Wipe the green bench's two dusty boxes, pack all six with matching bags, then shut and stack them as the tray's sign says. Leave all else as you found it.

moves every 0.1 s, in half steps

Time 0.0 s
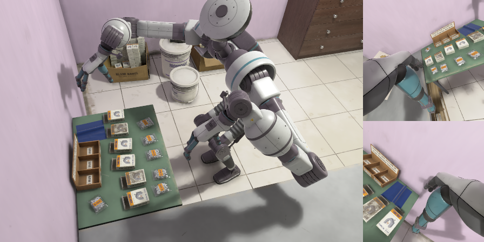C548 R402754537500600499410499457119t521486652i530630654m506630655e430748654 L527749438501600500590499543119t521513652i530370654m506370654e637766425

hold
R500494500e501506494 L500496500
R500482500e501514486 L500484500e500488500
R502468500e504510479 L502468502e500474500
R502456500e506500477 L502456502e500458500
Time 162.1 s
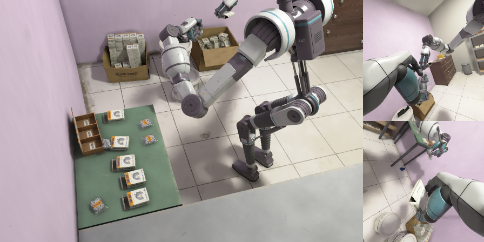C548 R575758725473591532425501434062t522518653i529601654m506601654e710745753 L532759661553576538461562431013t524466633i526418634m508446591e524783529

L457492486493506538500
L457494486491506538500
L459494485491506538500
L459494487491506538500
L459496487491506538500
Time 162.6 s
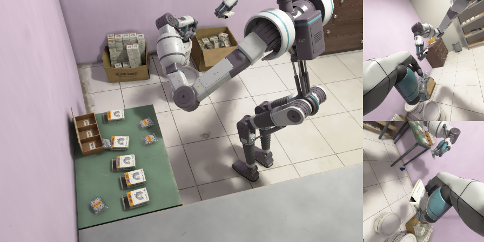C548 R575758725473591532425501434062t522518653i529601654m506601654e710745753 L520759657527592530440540430013t524466633i526418634m508446591e513770529

L459496485491508538500
L459494485491508538500
L459496485491506538500
L459496485493506540500
L461498487493506538500
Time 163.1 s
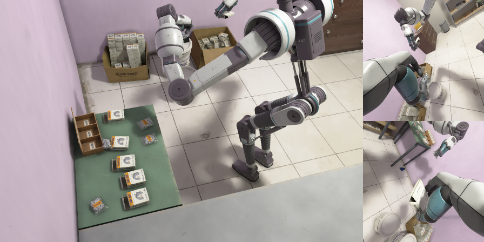C548 R575758725473591532425501434062t522518653i529601654m506601654e710745753 L508758653496597522427512433013t524466633i526418634m508446591e506759529

L465498488492506532500
L476498492494504523500
L487498494
hold
hold
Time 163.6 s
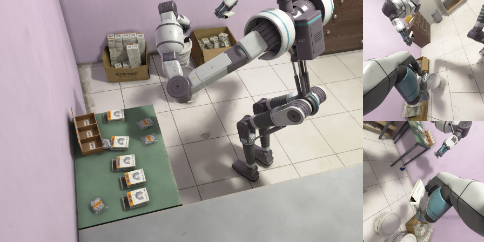C548 R575758725473591532425500434062t522518653i529601654m506601654e710745753 L503758651483597520425500434013t524466633i526418634m508446591e504755529

hold
Rt499513499i500493500 L500500502
B501500503
B503503509
B505508518
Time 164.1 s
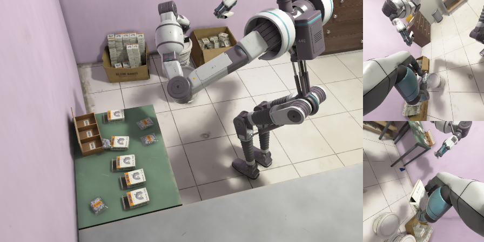C548 R573758724472591531426500433062t522518653i529601655m506601654e708745754 L502758650482597519426500433013t524466633i526418634m508446591e504755528

B508513528
L495502497500500500500 B511518538
L495502497 B513522546
B515526554
B517529561
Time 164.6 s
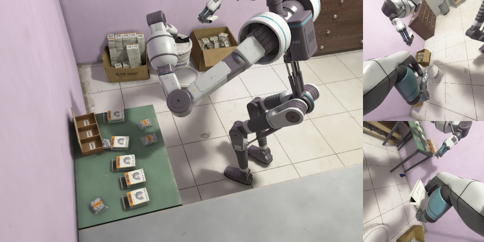C548 R542758706467591527437500422062t521518653i529601655m506601654e675745757 L483758622480597516437500422013t524466633i526418634m508446591e504755505

B519532568
B520535574
B521537579
B522539583
B523540585
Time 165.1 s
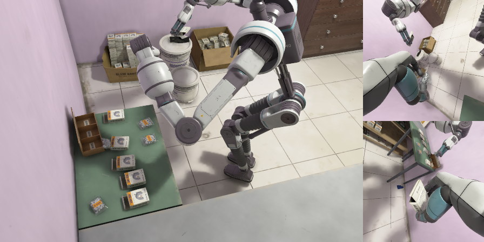C548 R496758665462591517460500408062t521518653i529601655m506601654e613745750 L461758568476597510460500408013t524466633i526418634m508446591e513755462

B523541587
B523542588
Rt501513499 B523542588
B523541586
B522539584
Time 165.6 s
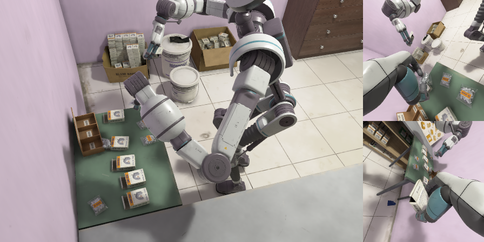C548 R459758605458591505490501401062t522518654i529601655m506601654e544745721 L456758502474597503490500401013t524466633i526418634m508446591e537755417

B521538580
B520536575
B519533569
B518529564
B516526557
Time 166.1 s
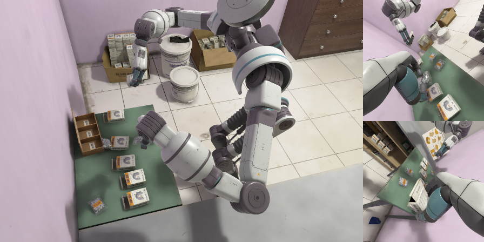C548 R444758549458591495515501401062t522518654i529601655m506601654e496745682 L466758449474597496515500401013t524466633i526418634m508446591e567755386

R501500504498500500500 B513522548
B511518539
B509514530
B506510522
B503506512
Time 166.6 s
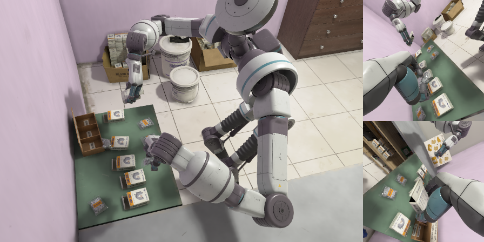C548 R442758523459591489526500403062t522518654i529601655m506601654e476745658 L476758426475597493526500403013t524466633i526418634m508446591e586755374

hold
hold
hold
R500500500
hold
